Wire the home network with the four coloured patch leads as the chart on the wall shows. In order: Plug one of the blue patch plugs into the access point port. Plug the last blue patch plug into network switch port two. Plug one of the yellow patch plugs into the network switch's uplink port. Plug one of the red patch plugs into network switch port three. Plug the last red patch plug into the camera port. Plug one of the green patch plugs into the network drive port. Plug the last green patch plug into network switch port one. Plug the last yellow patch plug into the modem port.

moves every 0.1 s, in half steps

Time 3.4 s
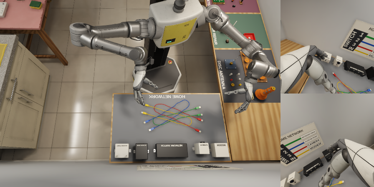C570 R520727331561563452433508426104t509490633i525612635m507613635r489613631e426692406 L642744326432568473451484586104t509510633i525388635m507387635r489387631e701753425

R500498502 L500498502
Li499500500m500502500
Li497500500m499521498r499511501
Li494500500m498547484r499545493
Li493500500m500558458r500563468
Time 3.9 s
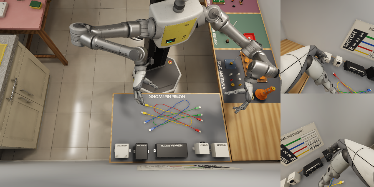C570 R519727331561563452433508426104t509490633i525612635m507613635r489613631e426692406 L642744326432568474451484586088t509510633i520388635m505423627r487417630e701753424

Lm501542454r501554444
Li497500500m502518467r502525449
Lm501504487
Lm500502493
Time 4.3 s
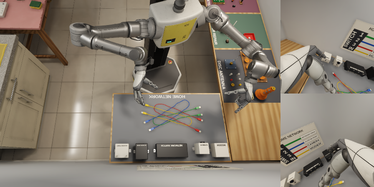C570 R519727331561563452433508426104t509490633i525612635m507613635r489613631e426692406 L642744326432568473451484586073t509510633i516388634m507453585r489456573e701753424

Lm500500495r500500498
R502492504 L502494504m500500496
R502480504e502478498 L502480504e498484500
R500462504e502462498 L500462502e498466498
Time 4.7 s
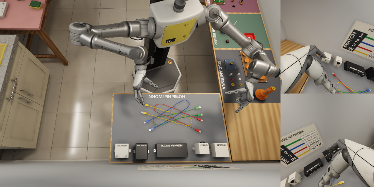C570 R520725331561563452433508426104t509490633i525612635m507613635r489613631e426691406 L642741326431568473451484586073t509510633i516388634m507453581r489456572e701752424

R500450504e502452498 L500448502e498452496
R500446504e502454498 L500448504e500452496
R500452502e502454496 L500452504e500456498
R502456502e502454496 L500456502e498458498
